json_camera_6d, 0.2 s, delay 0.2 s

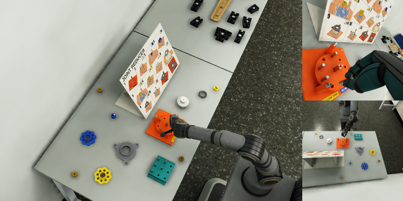R 104 129 1670, -4 50 86, -5 -86 50, 1, tips 13 33 104, 18 47 105, 3 46 105. Base. Camera 1598, 4 -50 -86
{"arm": {"position": [0.104, 0.129, 1.670], "rotation": [-0.998, 0.028, -0.062, -0.055, -0.863, 0.502], "gripper": 0.001, "thumb": [0.013, 0.033, 0.104], "index": [0.018, 0.047, 0.105], "middle": [0.003, 0.046, 0.105]}, "base": [0.000, 0.000, 0.000]}

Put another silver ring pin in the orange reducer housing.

{"arm": {"position": [0.104, 0.142, 1.697], "rotation": [-0.998, 0.020, -0.060, -0.047, -0.863, 0.502], "gripper": 0.000, "thumb": [0.013, 0.035, 0.104], "index": [0.017, 0.045, 0.105], "middle": [0.004, 0.045, 0.105]}, "base": [0.000, 0.000, 0.000]}
